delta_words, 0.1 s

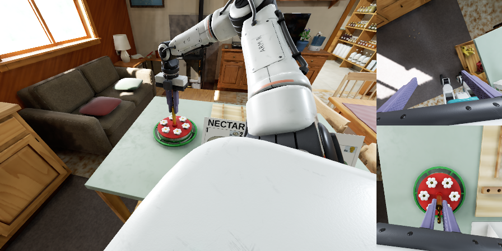R -71 385 575, 0 100 0, 94 0 -35, 17. L -431 118 -56, 0 100 0, 47 0 88, 128. Base. Head -62 40. Camera 526, 0 64 77, 100 0 0

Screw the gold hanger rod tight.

R down 1 near 1 cw 27 close 17 L right 0 B500500500 E500500
